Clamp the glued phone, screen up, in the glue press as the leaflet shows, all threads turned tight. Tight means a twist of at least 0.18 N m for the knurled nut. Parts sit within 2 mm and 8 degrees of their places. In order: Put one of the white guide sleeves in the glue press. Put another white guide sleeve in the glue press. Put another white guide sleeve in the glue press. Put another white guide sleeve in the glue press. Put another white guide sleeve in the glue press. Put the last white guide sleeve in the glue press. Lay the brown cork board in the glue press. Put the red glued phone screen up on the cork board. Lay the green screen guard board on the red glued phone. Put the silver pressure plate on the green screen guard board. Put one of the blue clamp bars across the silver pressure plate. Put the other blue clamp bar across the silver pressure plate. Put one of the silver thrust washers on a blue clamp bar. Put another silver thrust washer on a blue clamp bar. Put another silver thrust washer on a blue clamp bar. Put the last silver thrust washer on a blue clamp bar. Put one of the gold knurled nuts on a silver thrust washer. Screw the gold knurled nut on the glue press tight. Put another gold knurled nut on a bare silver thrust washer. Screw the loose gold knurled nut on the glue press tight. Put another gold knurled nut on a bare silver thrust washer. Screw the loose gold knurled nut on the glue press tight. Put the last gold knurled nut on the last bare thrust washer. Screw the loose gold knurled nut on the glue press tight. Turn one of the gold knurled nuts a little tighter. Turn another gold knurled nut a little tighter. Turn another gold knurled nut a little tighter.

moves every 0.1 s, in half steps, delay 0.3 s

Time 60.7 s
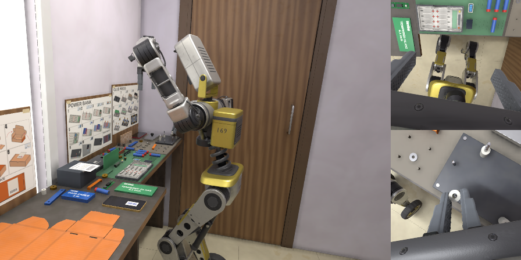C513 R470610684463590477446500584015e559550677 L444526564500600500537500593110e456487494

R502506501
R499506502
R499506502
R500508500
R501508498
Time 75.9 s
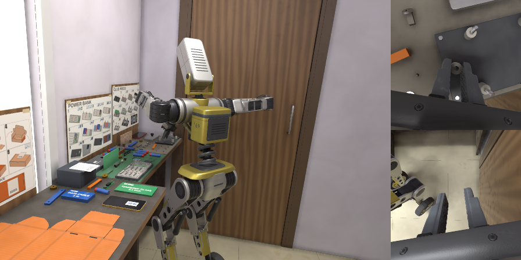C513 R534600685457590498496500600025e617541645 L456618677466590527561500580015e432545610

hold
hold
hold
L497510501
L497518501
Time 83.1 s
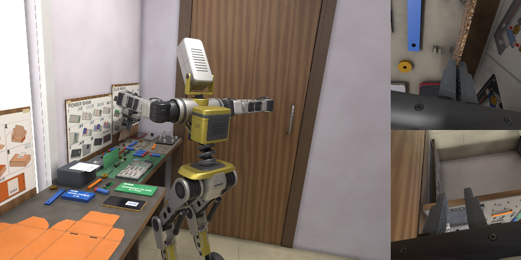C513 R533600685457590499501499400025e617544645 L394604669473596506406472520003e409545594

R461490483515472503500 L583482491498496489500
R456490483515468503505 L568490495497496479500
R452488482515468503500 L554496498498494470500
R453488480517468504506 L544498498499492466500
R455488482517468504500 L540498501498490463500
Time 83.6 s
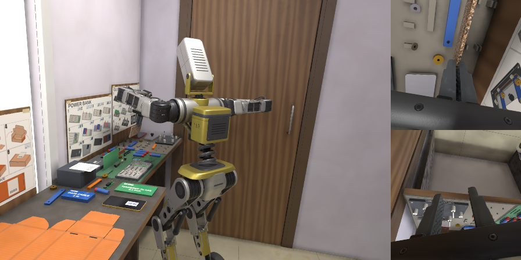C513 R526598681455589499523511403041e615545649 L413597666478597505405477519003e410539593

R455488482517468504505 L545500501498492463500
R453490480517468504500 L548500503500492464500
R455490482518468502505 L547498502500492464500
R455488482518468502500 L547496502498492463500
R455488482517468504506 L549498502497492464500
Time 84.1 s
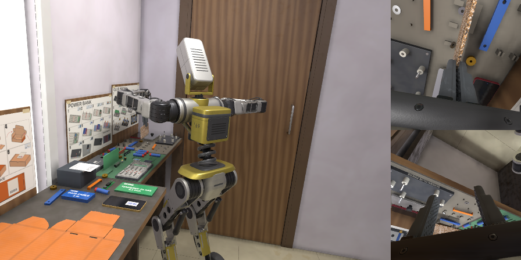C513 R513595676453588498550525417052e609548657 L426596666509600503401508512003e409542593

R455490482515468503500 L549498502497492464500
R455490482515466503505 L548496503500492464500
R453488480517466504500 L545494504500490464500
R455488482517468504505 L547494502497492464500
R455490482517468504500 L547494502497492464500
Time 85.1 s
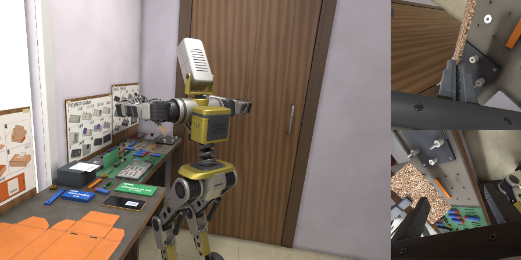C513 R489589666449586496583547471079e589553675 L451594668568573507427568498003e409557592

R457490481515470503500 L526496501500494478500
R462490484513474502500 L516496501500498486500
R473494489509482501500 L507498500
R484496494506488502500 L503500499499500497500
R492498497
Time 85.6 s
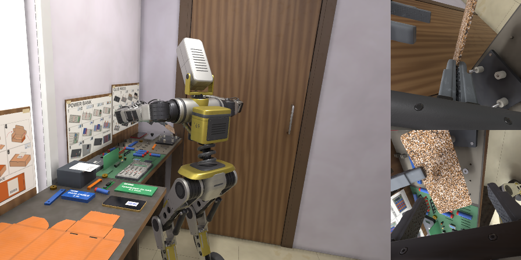C513 R477586661448585493585552503088e576553681 L460592669583554512446584493003e409566591

hold
R500500500500500500500
hold
R500502500
R496508499
R489516498
R481528497498502499500
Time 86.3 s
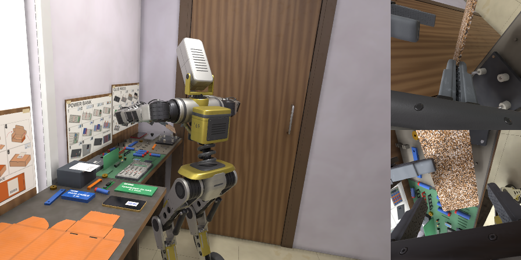C513 R474585660448585493584552512088e571553682 L461592669585552512448585493003e409567591

R476536496
R478536497
R482530498
R487522498
R492516497
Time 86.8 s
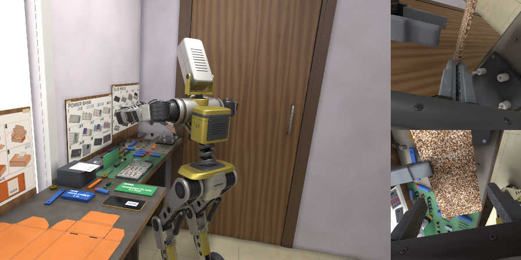C513 R470591659449586493585552511088e567556683 L461592669585552512448585493003e409567591

R496506499
hold
hold
R500500500500500500482
hold
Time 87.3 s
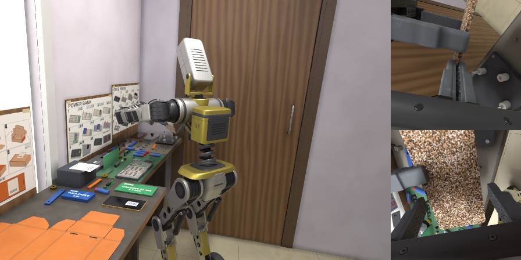C513 R467596659449586493585552511088e564558683 L461592669585552512448585493003e409567591

hold
R500500500498500499493
hold
hold
L500500500502500501515
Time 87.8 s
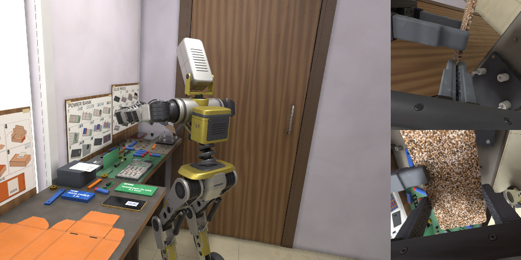C513 R467596659449585493585552511074e564558683 L461592669585552512448585493003e409567591

hold
hold
hold
L499498502
L491494499
L482488498
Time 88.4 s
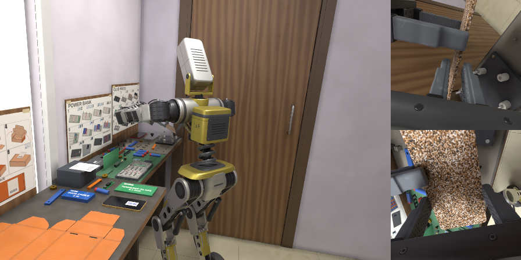C513 R467596659449586492585551510074e564558683 L461592669584552512448585493018e409567590

L467480495
L456472494
R498504506501502498500 L460476495
R497508515502504494500 L473484494
R494514530500508486500 L481492485499500504500
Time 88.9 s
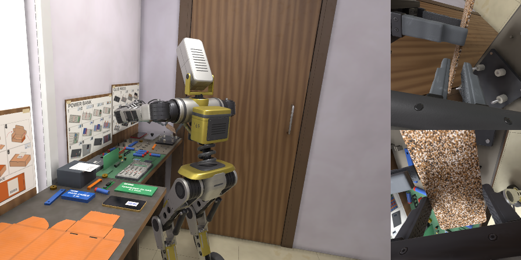C513 R467596659449586492585552510074e564558683 L456589668584552512448585493018e408565590

R491520542499510480500 L481496471498500511500
R489524553500514476500 L474498446497500519500
R488528557500516471500e451488505 L464498425495500528500
R488528562500516471500 L456496408495500533500
R488528562500516471500 L451496400495500535500
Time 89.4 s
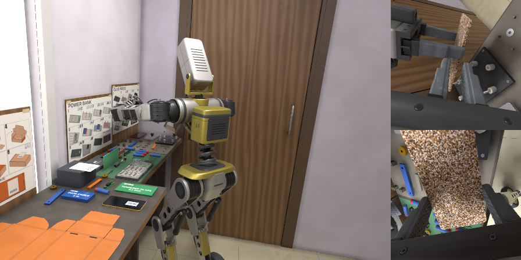C513 R466600666459591495591542505074e559558684 L449586663581557511444582492018e404562586

R489530563501516469500 L448496398494500537500
R488528562503516471500 L448496395494502537500e470460415
R489524555501514474500 L446494394494502537500e476458414
R490520547500512478500 L446492397494502537500
R495516533501508484500 L448494395492500538500
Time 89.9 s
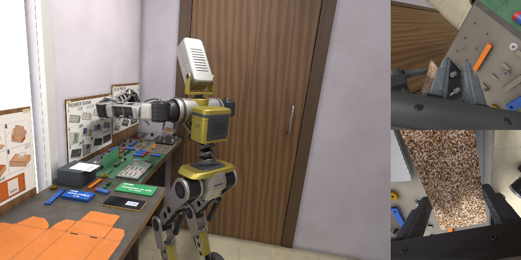C513 R462608682485599499598515491074e545556685 L436585638559580509421560489018e392554565

R496508521501506491500 L448492395493500539500
R498504511 L446492394493500539500
L446490397493502536500
L449490403494502534500
L452490413495500533500
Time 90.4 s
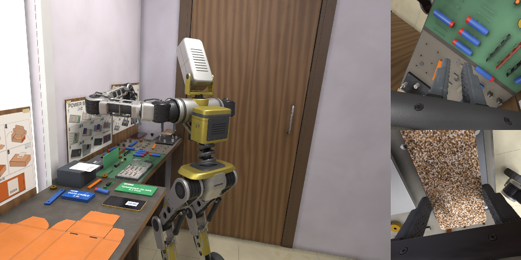C513 R460612692500600500598500482074e532556682 L423583610528596505405529487018e389546542

L464492435496500524500
L479494459496500514500
R500500500 L491498482
L496500495499500502500
hold
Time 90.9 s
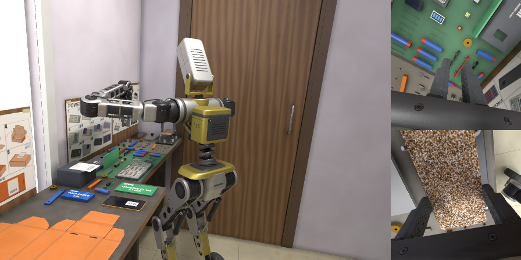C513 R460612692500600500598500482074e532556682 L411581588502600501401502486018e392545521

hold
R497506501501500498500
R496514499
R496528499
R498536499
R500532500502500501500
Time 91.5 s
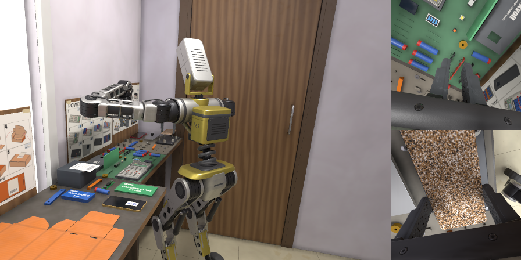C513 R460612692500600500598500482074e532556682 L410581587500600500401500486018e392545519

R500520500
R500510500
R500508500
R500508500
R500508500
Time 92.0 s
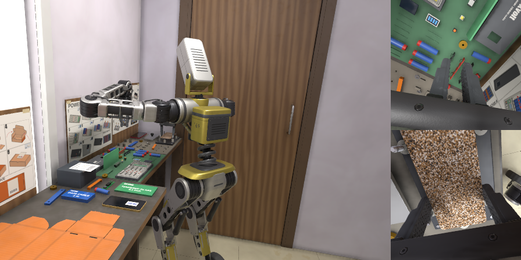C513 R460619692500600501598500482074e531559682 L410581587500600500401500486018e392545519

R500508500
R500506500
R500504500
hold
hold
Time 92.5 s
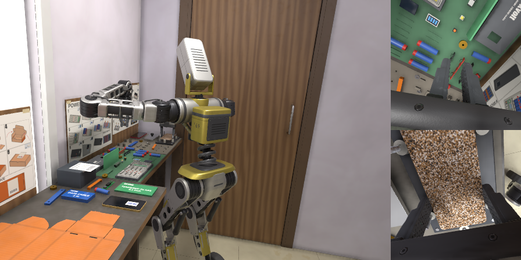C513 R460621692500600501598500482074e531560682 L410581587500600500401500486018e392545520

hold
R500508500
R500516500
R500518500
R500514500
hold
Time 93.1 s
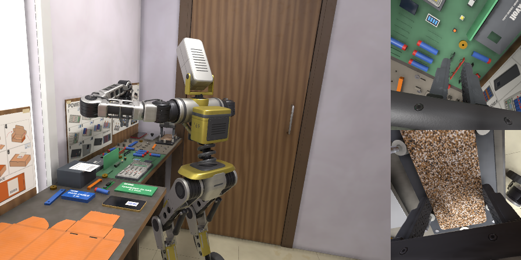C513 R460622692500600501598500482074e531561681 L410581587500600500401500486018e392545520

hold
hold
R500500500500500500511
hold
hold
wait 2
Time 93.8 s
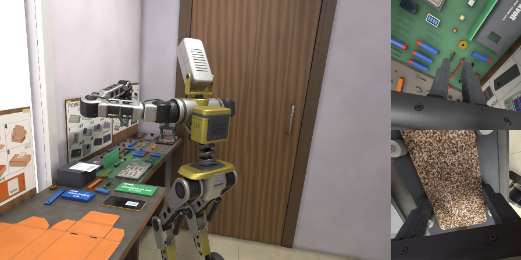C513 R460625692500600501598500482074e531562681 L410581587500600500401500486018e392545519

hold
R500494500
R500482500
R500458500
R500432500
R516424501
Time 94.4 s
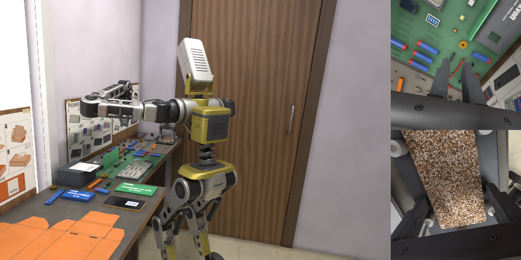C513 R460625692500600501598500482085e531562681 L410581587500600500401500486018e392545519

R547432505
R575452510
R594468510
R603478511
R606482511
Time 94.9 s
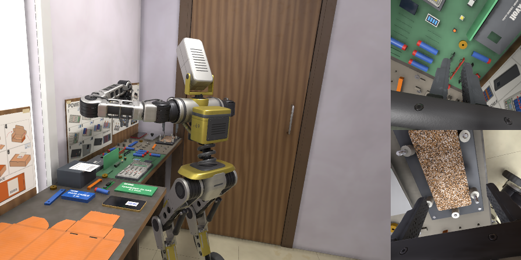C513 R466608693500600501598500482085e536555683 L410581587500600500401500486018e392545519

R601484510
R594484510
R577486508
R551492503
R528496502
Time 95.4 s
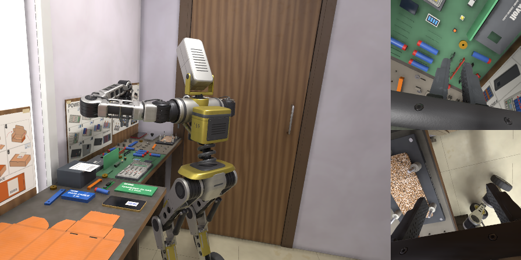C513 R493603695500600501598501482085e562552684 L411581587500600500401500486018e392545519

hold
hold
hold
B500500502
B500500509
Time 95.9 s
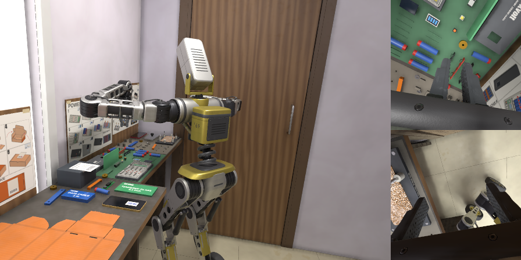C513 R503601696500600501598500482085e573551682 L410581587500600500401500486018e392545519

B500500519
B500500530
R498500499 L499500497 B500500539
B500500548
R497500501 B500500556
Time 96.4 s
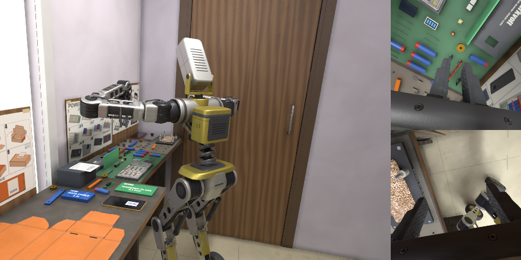C513 R498601696500600501599500486085e570551683 L410581583500600500402500482018e394545516

B500500564
B500500570
B500500575
B500500578
B500500581
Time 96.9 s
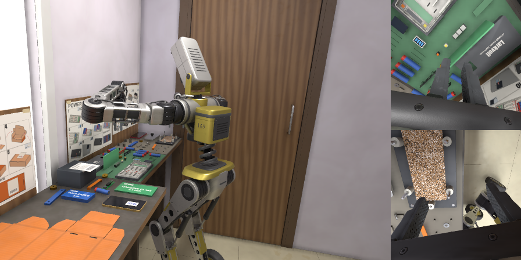C513 R472601690500600501600500506085e547551691 L409581561500600500407500463018e405545494

B500500582
L501500498 B500500581
B500500580
B500500577
B500500573
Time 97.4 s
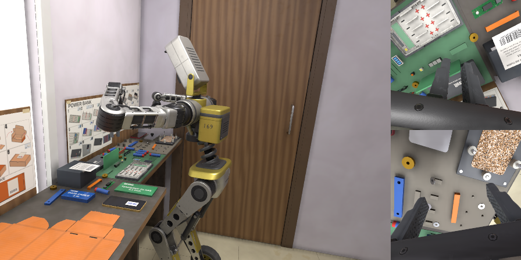C513 R438601672500600501594500535085e510551695 L415581530500600500422500437018e431545466

B500500567
B500500561
L499500502 B500500554
B500500545
B500500536
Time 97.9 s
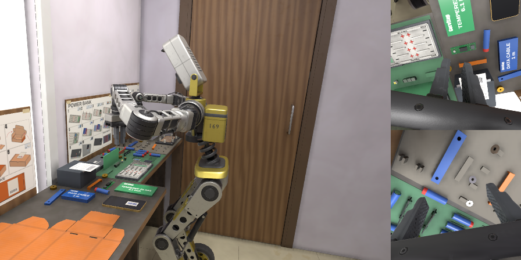C513 R412601647500600501581500559085e474551689 L428581505500600500442500419018e462545447

R502500501 B500500526
B500500516
R501500503 L499500502
hold
hold
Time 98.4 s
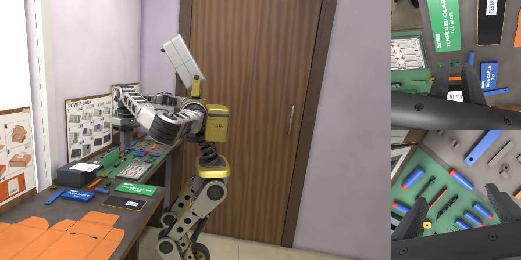C513 R402601632499600501572500569085e456551681 L438581494500600500454500411018e481545440

hold
R501500503500500500497
R501502513500504500500
R502502526500510500492
R505504549500518500500
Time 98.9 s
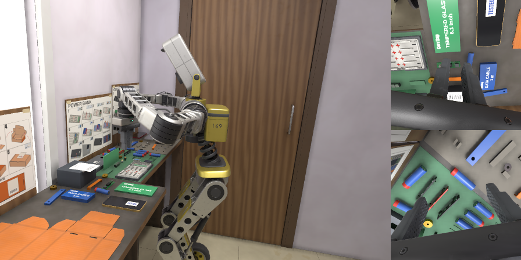C513 R402601632499600501572500570084e455551681 L438581493500600500454500411018e482545440

R509506573500526500490
R509510590500530500500
R511510599500534500490
R511510602500536500500
R511510602500536500490
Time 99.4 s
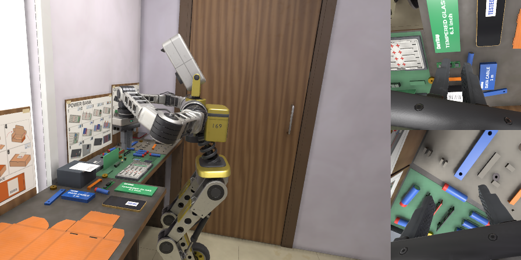C513 R403602645499600501582500558064e461551685 L438581493500600500454500411018e482545440

R510510603500536500500
R512510604500536500490
R512510604500536500500
R511510602500536500490
R511510602500536500500
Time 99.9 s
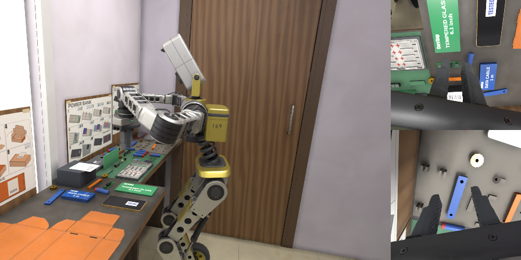C513 R406605672500600500596500528034e474551692 L438581493500600500454500411018e482545440

R511510602500534500492
R510510593500532500500
R508510582502528501497
R506506559502522501500
R504502537502514501500
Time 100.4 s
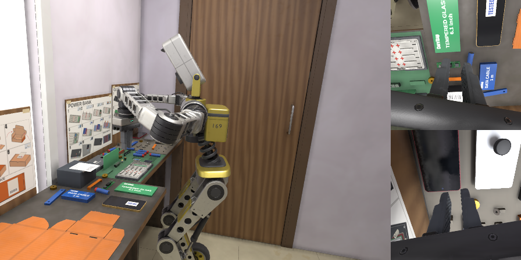C513 R409607699500600499600500496016e481551694 L438581493500600500454500411018e482545440

R501502517
R501500506501502498500
R500500500
hold
R498502499
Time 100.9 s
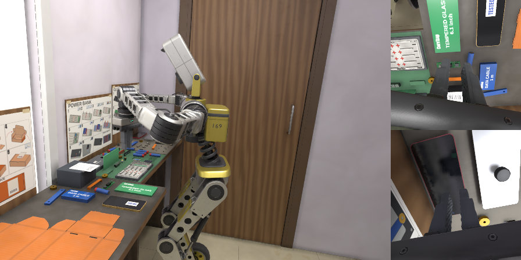C513 R410609711499600500598501482013e481552694 L438581493500600500454500411018e482545440

R497510501
R493522500
R488540499
R487552501500498500500
R489552502e484506494
